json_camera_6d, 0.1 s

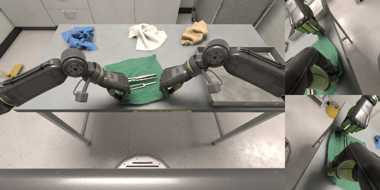R 101 -5 548, 0 52 85, -100 -1 0, 0, tips 14 43 125, 22 48 125, 6 50 127, -10 43 56, -22 42 51. L -85 12 553, 1 53 85, -99 12 -7, 0, tips 14 -40 124, 22 -50 126, 5 -50 125, -10 -41 57, -22 -41 51. Base. Head 0 58. Camera 1325, 0 -53 -85
{"right": {"position": [0.101, -0.005, 0.548], "rotation": [-0.008, 0.855, -0.519, -1.000, -0.007, 0.002], "gripper": 0.000, "thumb": [0.014, 0.043, 0.125], "index": [0.022, 0.048, 0.125], "middle": [0.006, 0.050, 0.127], "ring": [-0.010, 0.043, 0.056], "little": [-0.022, 0.042, 0.051]}, "left": {"position": [-0.085, 0.012, 0.553], "rotation": [0.138, 0.841, -0.523, -0.990, 0.120, -0.068], "gripper": 0.000, "thumb": [0.014, -0.040, 0.124], "index": [0.022, -0.050, 0.126], "middle": [0.005, -0.050, 0.125], "ring": [-0.010, -0.041, 0.057], "little": [-0.022, -0.041, 0.051]}, "base": [0.000, 0.000, 0.000], "head": [-0.002, 1.013]}

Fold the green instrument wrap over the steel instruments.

{"right": {"position": [0.101, -0.013, 0.546], "rotation": [-0.007, 0.854, -0.520, -1.000, -0.007, 0.002], "gripper": 0.000, "thumb": [0.019, 0.077, 0.110], "index": [0.019, 0.034, 0.119], "middle": [0.004, 0.034, 0.117], "ring": [-0.010, 0.043, 0.056], "little": [-0.021, 0.041, 0.051]}, "left": {"position": [-0.086, 0.000, 0.547], "rotation": [0.120, 0.842, -0.525, -0.993, 0.105, -0.059], "gripper": 0.000, "thumb": [0.019, -0.067, 0.110], "index": [0.020, -0.036, 0.119], "middle": [0.004, -0.036, 0.118], "ring": [-0.011, -0.043, 0.056], "little": [-0.022, -0.042, 0.051]}, "base": [0.000, 0.000, 0.000], "head": [-0.002, 1.012]}
